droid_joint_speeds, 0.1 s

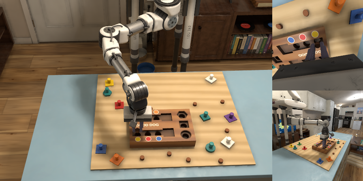R joints 57 96 -92 82 96 -89 25, 807 -164 84, 0 -1 -100, -1 -100 1, 18. Torso joints 612. Base. Camera 1590 -194 1093, -71 2 -71, 3 100 0

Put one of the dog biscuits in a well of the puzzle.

[-0.02, 0.00, 0.00, -0.02, 0.00, 0.00, 0.00, 0.87, 0.000, 0.000, 0.000, 0.00]
